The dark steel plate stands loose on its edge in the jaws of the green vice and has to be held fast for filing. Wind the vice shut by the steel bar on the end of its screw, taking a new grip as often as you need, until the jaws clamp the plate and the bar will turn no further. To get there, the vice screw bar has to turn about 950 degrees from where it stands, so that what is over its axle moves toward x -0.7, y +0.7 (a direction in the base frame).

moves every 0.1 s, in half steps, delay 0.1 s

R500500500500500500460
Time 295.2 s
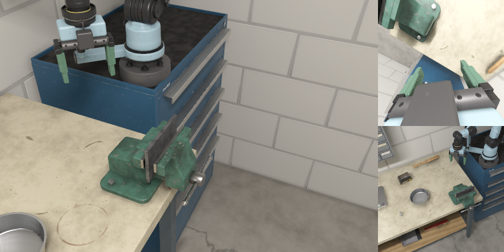C538 R447607435500600500408500461094

R514496492499498503460
R535492480500494507460
R559488466500490512500
R578488455502488515460
R590492448501486518460
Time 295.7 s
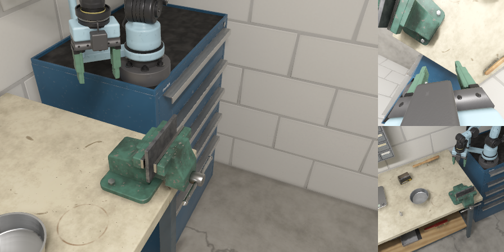C538 R455606430494600500410494457062

R594498446501486518460
R595504445500486516460
R595510445498486517461
R594516446499484519500
R591522446501484518500
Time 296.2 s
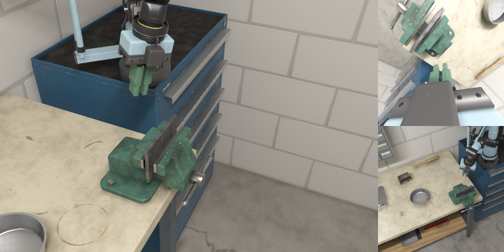C538 R480606416477597499418480446003

R589526447500486516500
R588532445500486516500
R587540446501486518500
R583546448501484518500
R581552449498484517500
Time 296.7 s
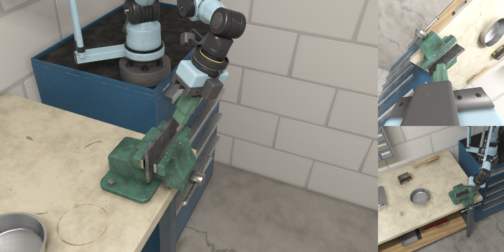C538 R502614402462592496430468436000

R577556449498486517500
R571564450501486518500
R564570452501484518500
R555580455500484516500
R542590457500486516500
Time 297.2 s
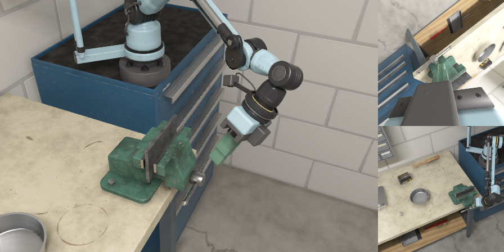C538 R521630389448585490446458427000

R519598464499486519500
R494602473499484519500
R472590484500486516500
R459570493501488513500
R462546499500492509500
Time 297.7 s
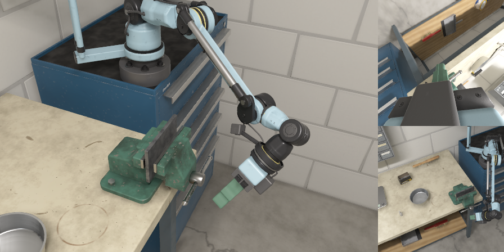C538 R521654382437576483463451421000

R476524502500496504500
R489510501499498503500
hold
hold
R498498501
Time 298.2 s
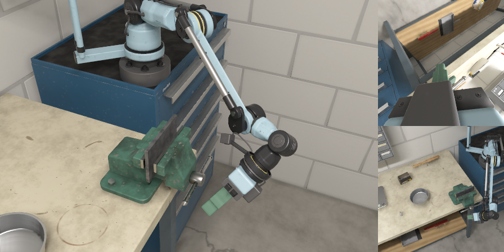C538 R516659382435573481467450420000

R480494505504506507500
R462488506505510513500
R456478500504508511500
R461468492
R475450489
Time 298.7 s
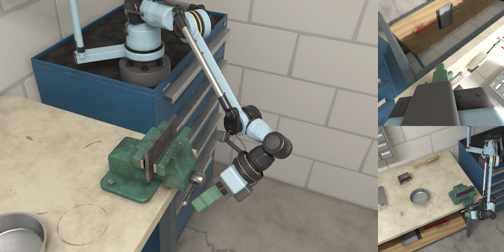C538 R509656383429569486467450420000

R489432493
R500414512
R506412535
R517430566
R525456587
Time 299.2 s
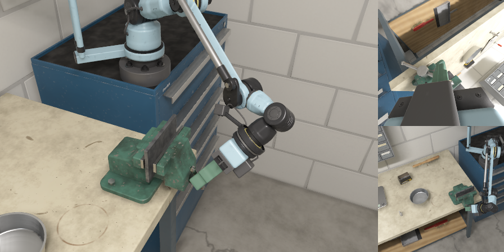C538 R510639386430570486466450420000

R530496596
R531534591
R524570567503500501500
R517592541
R500600504
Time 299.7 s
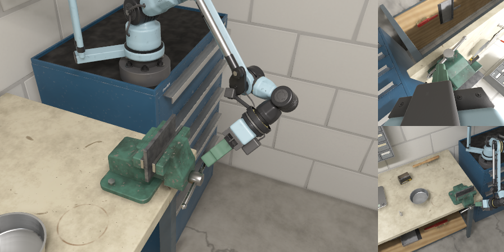C538 R516645405429569485468449420000

R485594469
R471572438
R461546416
R457506409
R459468413
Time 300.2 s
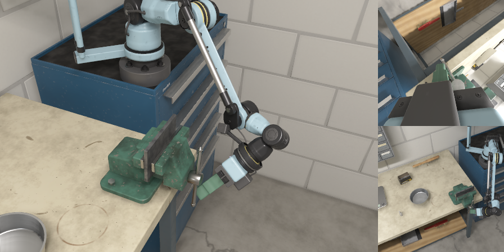C538 R511661393429569486467450420000

R469434435
R476410458
R491402496
R501406530
R513426564
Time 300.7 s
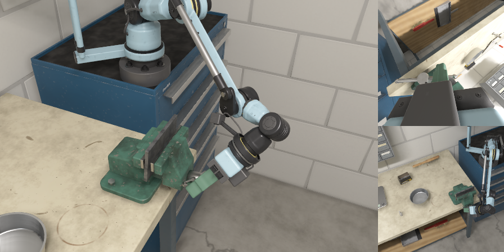C538 R507643384430570486467451420000

R524452586
R526490594
R530530589
R525566568
R517590546
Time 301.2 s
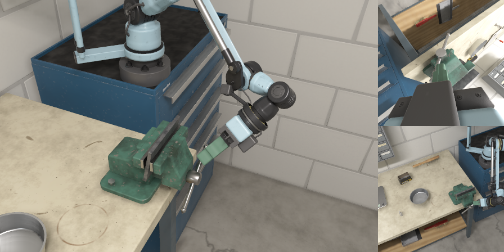C538 R514640403429569485467449420000

R501598506
R486596471
R472572440
R462548418
R459508408
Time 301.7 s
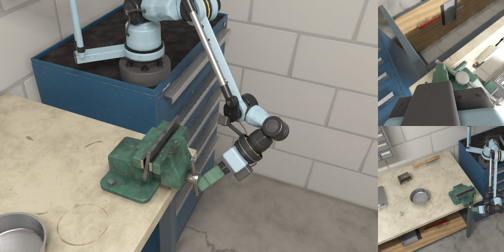C538 R512660398429569486467450420000

R458472411
R466436429
R472412451
R488402491
R499404526
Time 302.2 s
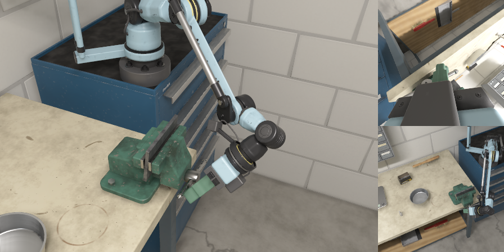C538 R506648383430570487466451420000

R512424562
R521448585
R525486596
R529522594
R526548577
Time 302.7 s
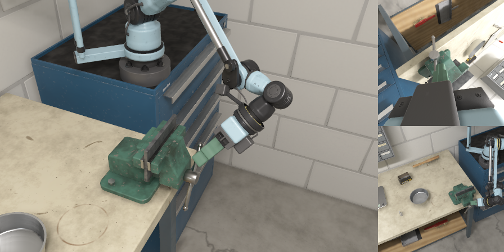C538 R511637399430570485467449420000

R518560556
R511558531
R504544516
R502526508
hold
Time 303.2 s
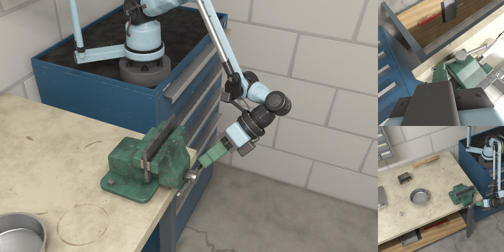C538 R514649409429569486467450420000

hold
hold
hold
R500506500
R499510498
R499514498
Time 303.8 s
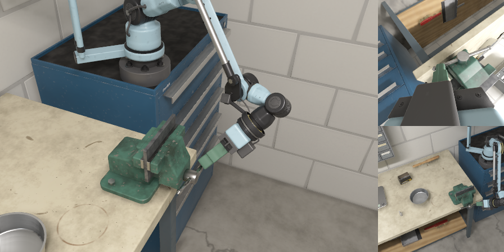C538 R514650410429569486467450420000

R499516498
R499518498
R498518497
R496518498
R496518498
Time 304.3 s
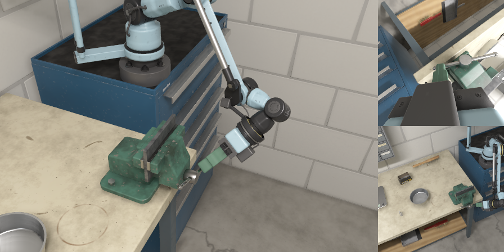C538 R514653409429569486467450420000

R495518496
R494520494
R494520494
R493524492
R492526491
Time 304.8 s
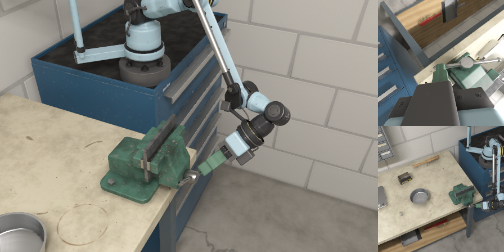C538 R514655408428568486467449420000

R490528487
R500498500500500500500
R500500500
hold
hold
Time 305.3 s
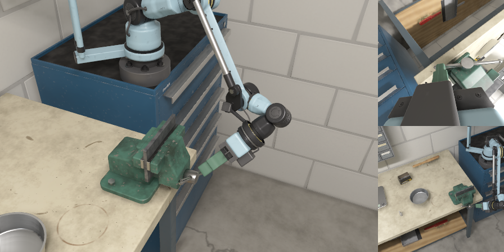C538 R514655408427567487468449420000

hold
hold
R513488499
R530478499499500498540
R551470496497496495540
R565466493496492489540
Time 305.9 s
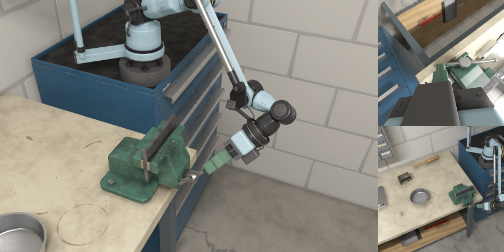C538 R518652408428568486467449420000

R574458492496490484540
R573450495494490485540
R565452497494490485540
R554460497495492487540
R537474497497494490538
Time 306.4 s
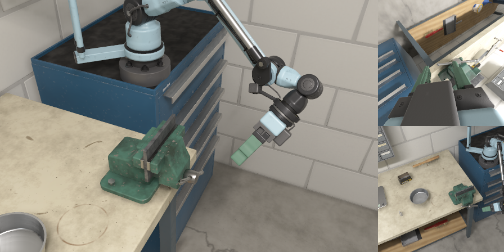C538 R536641407439576477468450420064

R522484499497496495500
R509492500
hold
R500500500
hold
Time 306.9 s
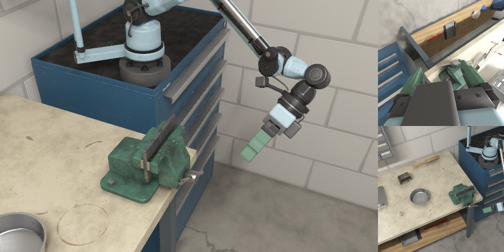C538 R540638406442577475468449420094

hold
hold
hold
hold
hold
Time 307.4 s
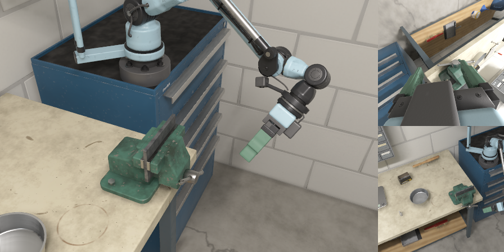C538 R540638406442577475468449420094

hold
hold
hold
hold
hold
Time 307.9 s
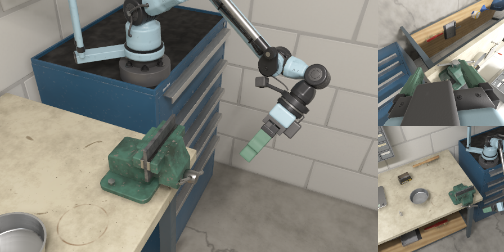C538 R540638406442577475468449420094

done
